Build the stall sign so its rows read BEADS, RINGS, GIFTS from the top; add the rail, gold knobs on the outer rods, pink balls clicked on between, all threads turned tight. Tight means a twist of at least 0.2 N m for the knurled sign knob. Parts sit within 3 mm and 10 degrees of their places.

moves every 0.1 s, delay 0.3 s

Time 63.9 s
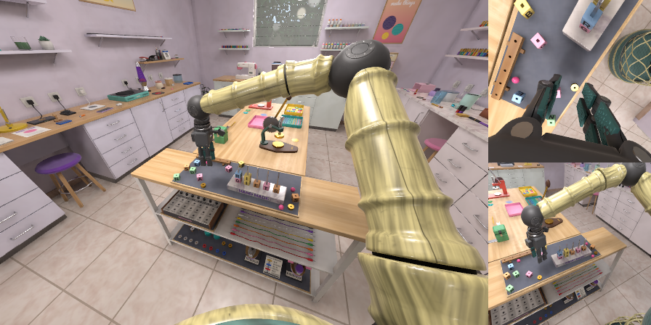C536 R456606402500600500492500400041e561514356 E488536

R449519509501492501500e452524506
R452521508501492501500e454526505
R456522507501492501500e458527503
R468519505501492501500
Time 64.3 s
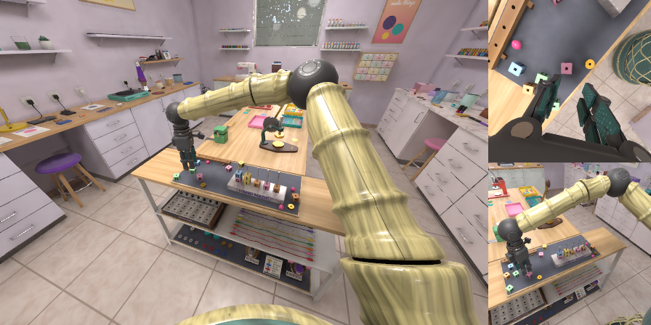C536 R433613406501600499504499400041e539523360 E488536

R480515504501494500500
R492508502501497500500
R498504501
R500501500
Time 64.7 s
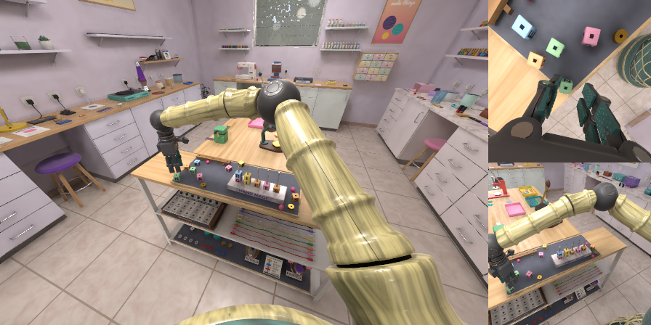C536 R415621409500600499515499401041e521533361 E488536

hold
hold
R500510499
R500519499
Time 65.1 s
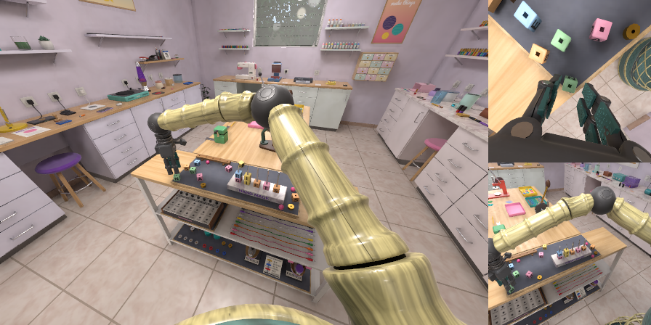C536 R413623410501600500518500402041e518535362 E488536

R499523500
R499519500
R500512500e501510504
R500506500e503507503
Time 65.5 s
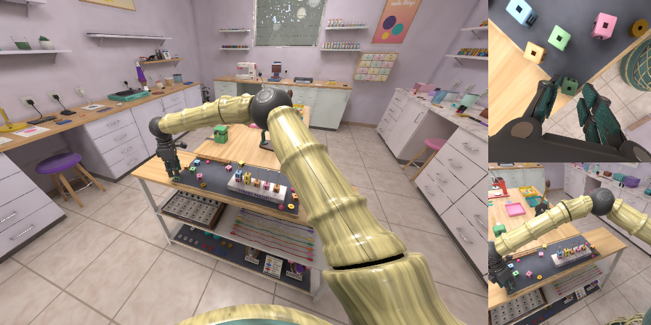C536 R413629410500600500518500402041e518537362 E488536

R501503500e501502501
Re500499500
hold
R500500500500500500460
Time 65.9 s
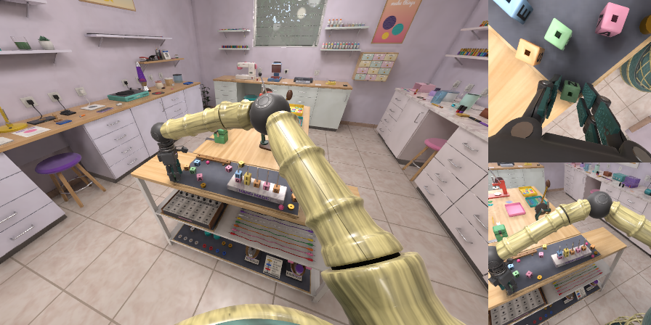C536 R413634410500600500518500402041e517541363 E488536

hold
hold
hold
hold
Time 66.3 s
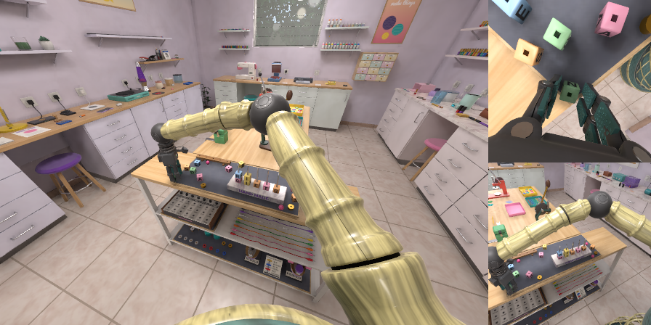C536 R413634410500600500518500402034e517541363 E488536

hold
R505491499500502500500
R513482498500504500500
R526474496500506501500
R536472493500507500500
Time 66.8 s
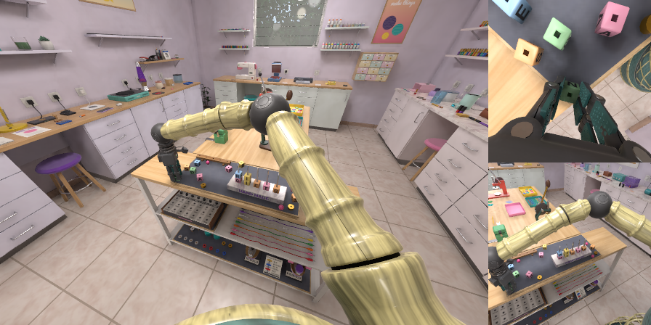C536 R413634409500600500518500402027e517541363 E488536

R543471492499507500500e544472497
R545472490499507500500e546475496
R546474491499507499500e545477494
R547475491499507499500
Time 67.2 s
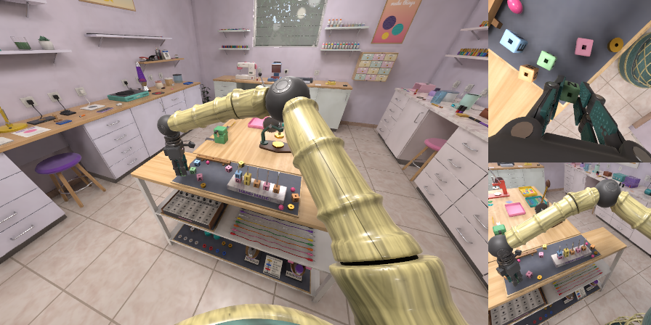C536 R425623407500600501509501400027e528531362 E488536

R548476491499507499500
R548477491499507499500e546480488
R549478491499507499500e547483487
R549480491499506500500e547484485
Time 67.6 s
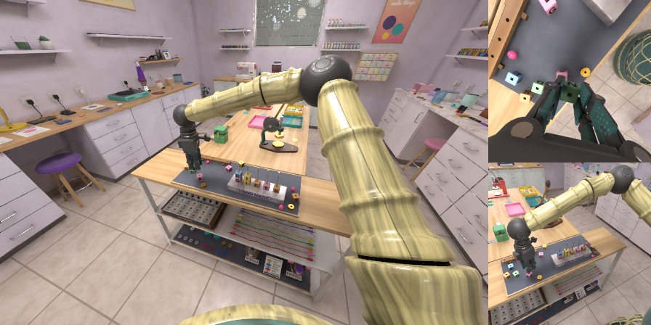C536 R445612403499600501498501400027e548520359 E488536

R549480490500507500500e547485483
R549480490500507499500e545487482
R550481491499507499500e545489481
R550482491499507499500e545491480
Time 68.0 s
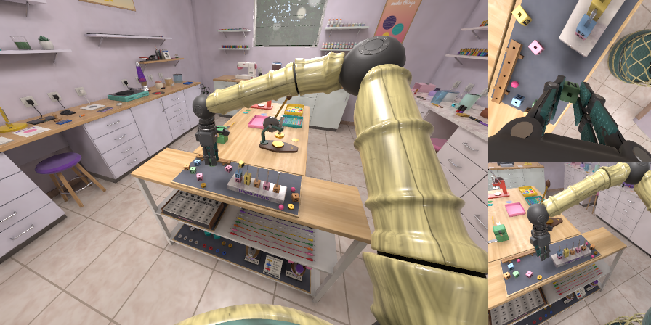C536 R463604400499600500490500401027e569511353 E488536

R551484491499507499500e546493478
R551486490500508499500e545495477
R549490491500508499500e543497477
R545495492499508499500e538501480
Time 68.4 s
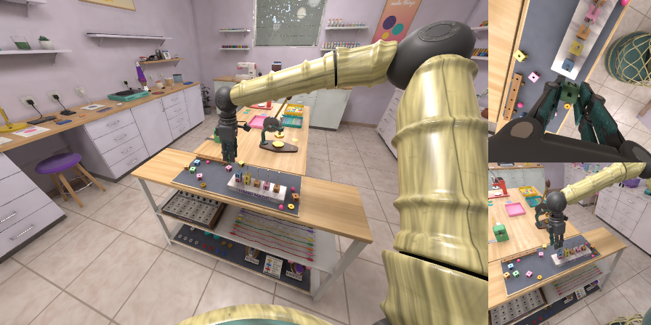C536 R487595395499600500478500402027e589506345 E488536

R533502494499507499500
R519508496500505499500
R508509499500503499500
R502506500
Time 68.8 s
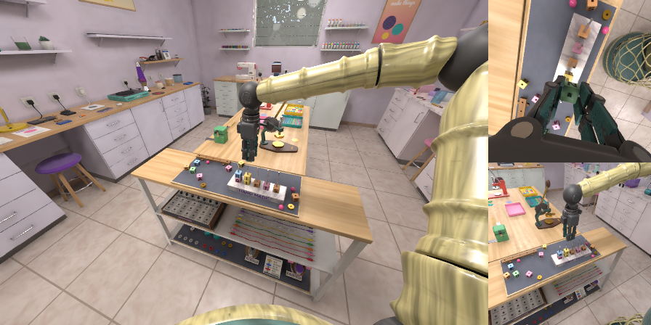C536 R507592391499600500467500406027e607505335 E488536

hold
R500501499
hold
hold
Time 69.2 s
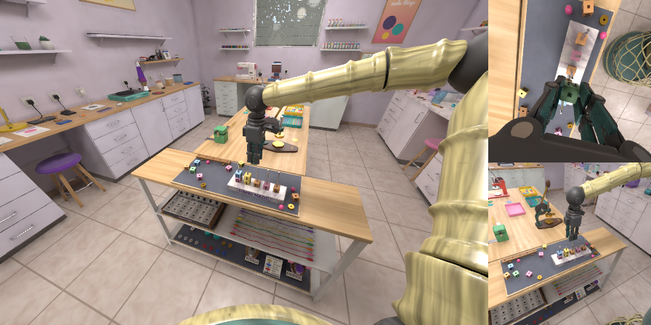C536 R511595391500600500463500407027e611506333 E488536

hold
R505504498
R510508495
R509510495
R504509497
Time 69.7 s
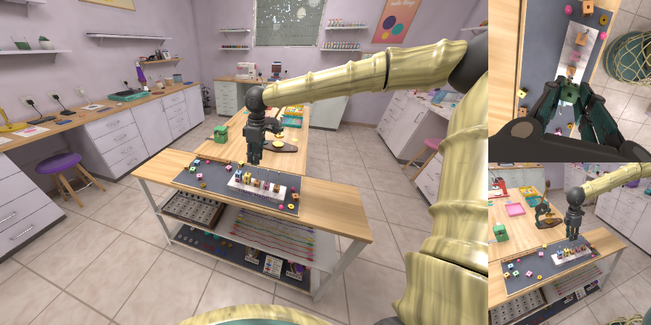C536 R511595390500600500463500407027e611506333 E488536

R501510499
R500512499e501506504
R500516499e501508506
R500522500
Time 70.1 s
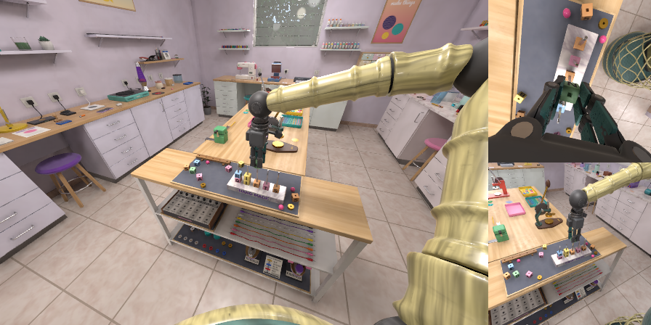C536 R514599389500600500463500407027e614508332 E488536

R500527500
R499530500
R499527499e498510509
R500521499
